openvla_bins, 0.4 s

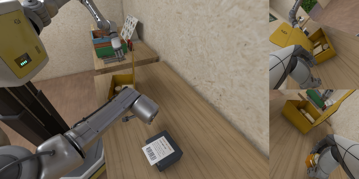R 69 144 632, 24 72 65, -2 -67 74, 38, tips 14 21 134, 26 73 135, 7 77 135, -11 45 61. L -118 -245 958, 22 70 68, -26 -63 73, 43, tips 14 -21 134, 25 -80 136, 6 -80 135, -11 -81 131. Base. Camera 614, -6 -74 -67

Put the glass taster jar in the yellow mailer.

108 108 86 128 129 128 56 128 130 128 128 127 128 128 127 128 128 129 127 128 128 128 128 128 128 105 128 128 128 128 128 128 128 128 128 128 128 128 128 128 128
